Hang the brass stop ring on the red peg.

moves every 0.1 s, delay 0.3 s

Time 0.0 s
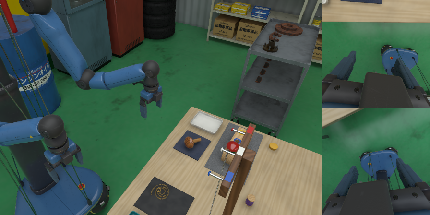C541 R416702388500600500435500424094e342667405 L491702474500600500435500424094e415666488

hold
B502500500
B507499500
B514497500
B520495500
B526495500
B530494500
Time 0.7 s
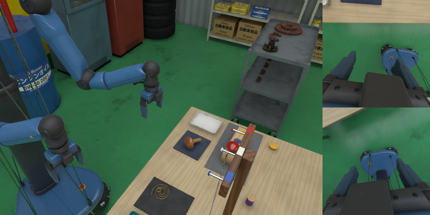C541 R417701386500600500435500424094e343667403 L492702472500600500435500424094e417666485

B531494500
B531493500
B530494500
B528494500
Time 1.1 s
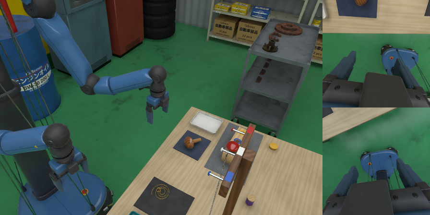C541 R427702373500600500435500424094e351667392 L502702459500600500435500424094e425666475

B524495500
B518496500
B512498500
hold
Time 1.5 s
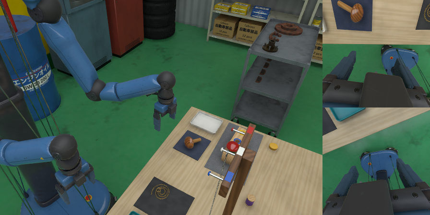C541 R433702365500600500435500424094e359667382 L508702451500600500435500424094e433666465

hold
hold
hold
L500500499
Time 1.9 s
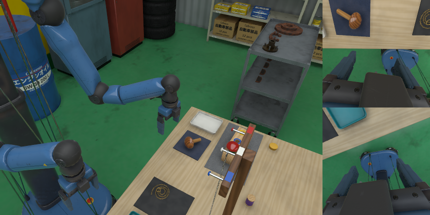C541 R435702362500600500435500424094e361667380 L510702448500600500435500424094e435666462

hold
hold
hold
hold
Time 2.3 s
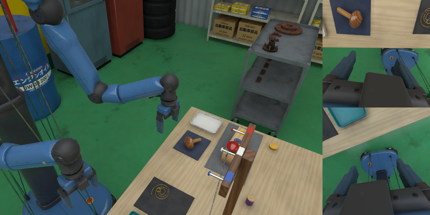C541 R435702363500600500435500424094e361667380 L510702449500600500435500424094e435666463

L498501494500500500495
L497503485500500500481
L494507471
L492511458500500500466
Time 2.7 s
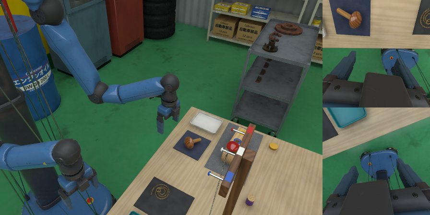C541 R435702363500600500435500424094e361667380 L510702448500600500435500424094e435666462

L491514454
L491515455500500500479
L491517456
L491519457499500500483
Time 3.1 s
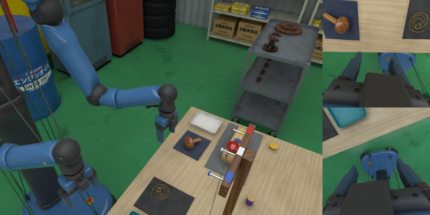C541 R435702362500600500435500424094e361667380 L507707431500600500435500424060e434666457

L492521458
L493523458
L493527460
L493529464
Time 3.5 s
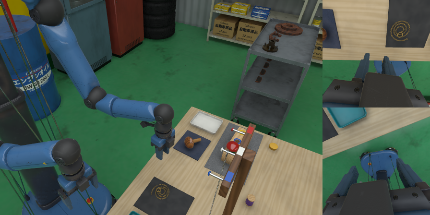C541 R435702363500600500435500424094e361667380 L503716412500600500435500424030e434664450

L494530471
L496528479
L498521489
L499514496
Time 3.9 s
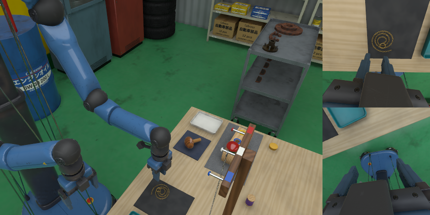C541 R435702362500600500435500424094e361667380 L500729396499600501435500424030e436661443

L500507499
hold
hold
L501505502
